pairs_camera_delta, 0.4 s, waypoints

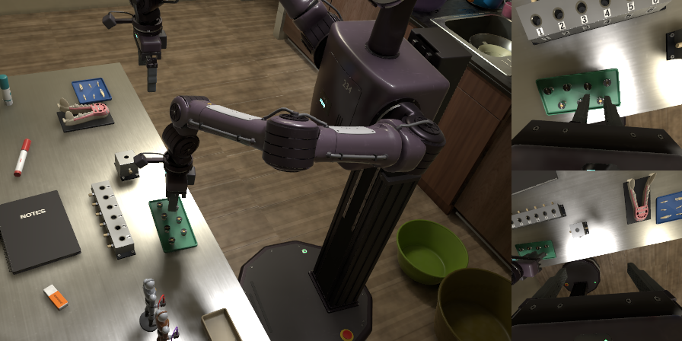R -276 -246 1285, -15 72 68, -33 -68 65, 110. L -211 79 1278, -20 72 67, -15 -70 70, 25. Camera 1002, 15 -72 -68

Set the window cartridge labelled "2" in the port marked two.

R: position x=-1 y=+0 z=+0 rotation rx=+0.1 ry=+0.0 rz=+0.0 | L: position x=+9 y=-1 z=+14 rotation rx=-0.3 ry=-0.1 rz=+1.1
